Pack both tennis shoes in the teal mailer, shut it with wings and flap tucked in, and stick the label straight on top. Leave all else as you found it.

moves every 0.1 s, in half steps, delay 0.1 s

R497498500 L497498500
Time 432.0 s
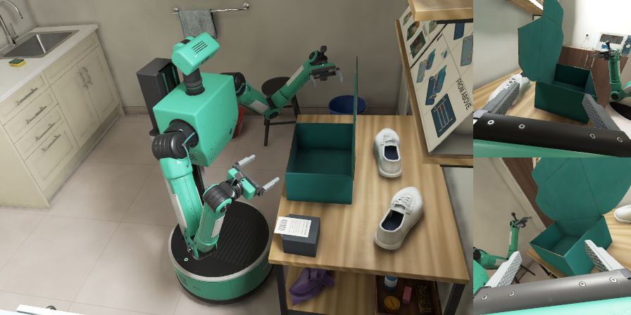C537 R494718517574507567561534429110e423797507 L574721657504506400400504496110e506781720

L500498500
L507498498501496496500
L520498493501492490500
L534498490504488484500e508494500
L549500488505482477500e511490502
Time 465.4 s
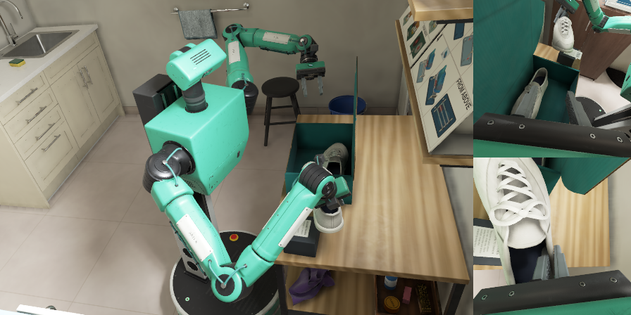C537 R548725472537585539592461499007e464734417 L547697592496557418400499504048e474667694

R473454603503498506500e549444512
R474462606500500506500e553448522
R478470607500502506500
R484478610500504506500
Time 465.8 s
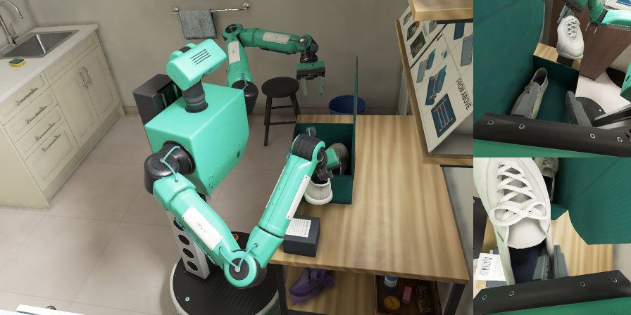C537 R543715493532586540593465501007e474723420 L547697592496557418400499504048e474667694

R491488611499506504500
R496496611497508503500
R501504609497510503500
R506512606497514503500e557488582
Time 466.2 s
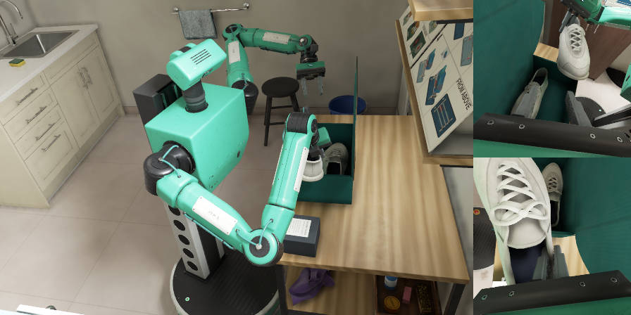C537 R541712519531588536595468497007e488717433 L547697592496557418400499504048e474667694

R512524606497518503500e552498585
R514530603497520503500e545494582
R514534591499520501500e537472563
R513532574499520501500e528472550
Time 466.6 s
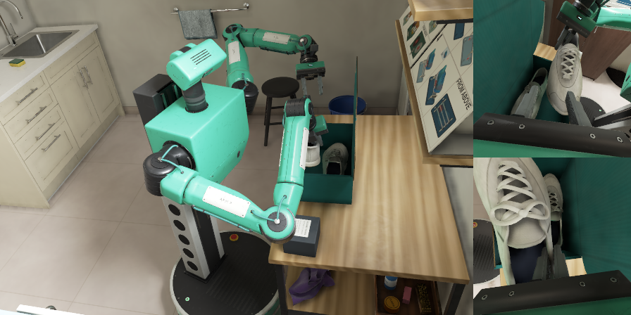C537 R544717542533590529594469486007e499715450 L547697592496557418400499504048e474667694

R508526551500516500500e519486539
R504516531501510501500
R502508513
hold
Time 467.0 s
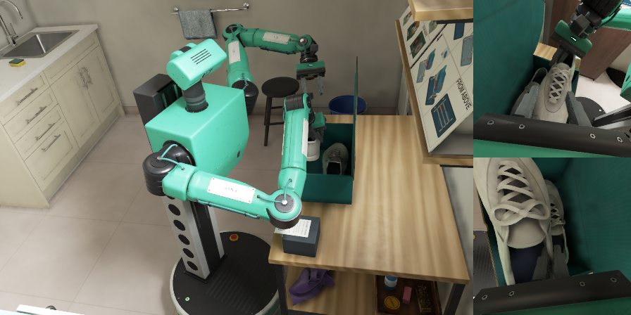C537 R547723554536590523592469476007e504711459 L547697592496557418400499504048e474667694

hold
R496496499
hold
hold
R496510499
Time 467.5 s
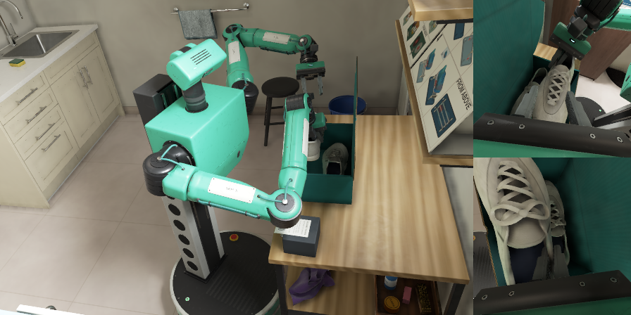C537 R547724554536590523592470475007e504711459 L547697592496557418400499504048e474667694

R496528499
R493552499
R490572499
R489582498
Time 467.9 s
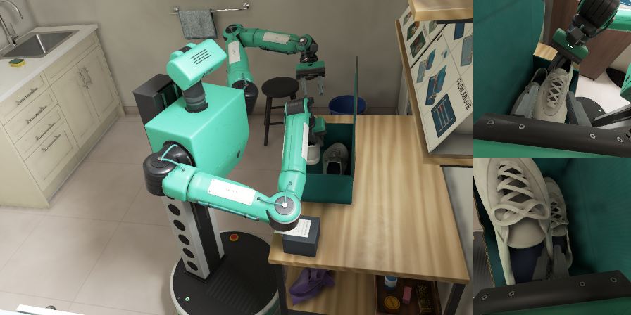C537 R546730554536590523592470475007e503714458 L547697592496557418400499504048e474667694

R490582499
R490578499
R492572500
R492562500e483540498
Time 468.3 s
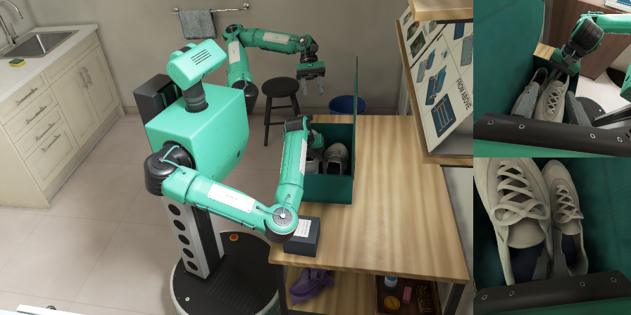C537 R545748554536590523592470475007e499724456 L547697592496557418400499504048e474667694

R492552500e485536502
R493542499
R494530500
R494520500
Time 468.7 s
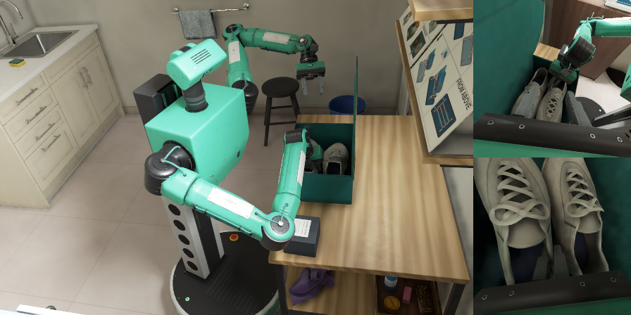C537 R544760554536590523592470475007e496731455 L547697592496557418400499504048e474667694

R496512502500500500527
R497506500
hold
hold
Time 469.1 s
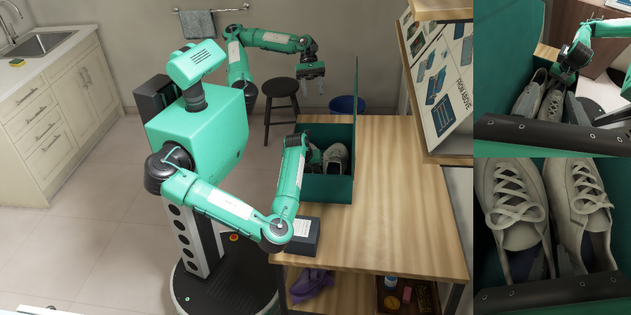C537 R543764554536590523592470476028e495732455 L547697592496557418400500504048e474667694

hold
hold
R496488499
R493474499
R489452501
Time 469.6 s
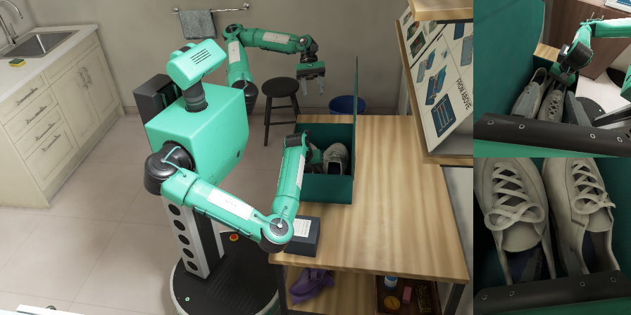C537 R543763554536590523592470475034e495732455 L547697592496557418400499504048e474667694

R484434499
R481422491504504498500
R482422473508508497500
R482430446514512494500
